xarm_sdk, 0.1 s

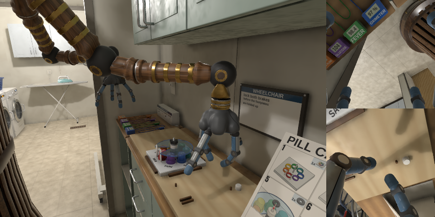R 656 -423 117, -2 1 -100, 27 -96 -1, 29, tips 0 -25 178, 145 0 158, 0 24 178, -146 0 158. L 483 293 200, 0 0 -100, 0 -100 0, 195, tips 0 110 179, 110 0 179, 0 -110 179, -110 0 179. Base. Camera 242 -894 457, 41 88 -25, 90 -43 -3
right.set_servo_cartesian([656.3, -423.4, 116.8, -179.4, 0.8, 15.7])
right.set_gripper_position(126)
right.move_thumb(0.0, -24.7, 178.5)
right.move_index(145.3, 0.1, 158.1)
right.move_middle(0.4, 23.8, 178.2)
right.move_ring(-145.9, 0.0, 157.8)
left.set_servo_cartesian([483.4, 292.6, 200.1, 180.0, 0.0, 0.0])
left.set_gripper_position(850)
left.move_thumb(0.0, 109.7, 178.8)
left.move_index(109.8, 0.0, 178.8)
left.move_middle(0.0, -109.8, 178.8)
left.move_ring(-109.8, 0.0, 178.8)
base.move(0.0, 0.0, 0.0)

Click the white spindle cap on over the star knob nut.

right.set_servo_cartesian([685.7, -456.7, 103.2, -179.9, 0.0, 30.2])
right.set_gripper_position(131)
right.move_thumb(0.0, -25.0, 178.6)
right.move_index(145.8, 0.1, 157.7)
right.move_middle(0.3, 24.8, 178.6)
right.move_ring(-146.4, 0.0, 157.9)
left.set_servo_cartesian([483.1, 292.9, 200.2, 180.1, 0.1, 0.0])
base.move(-0.1, -0.1, 0.0)
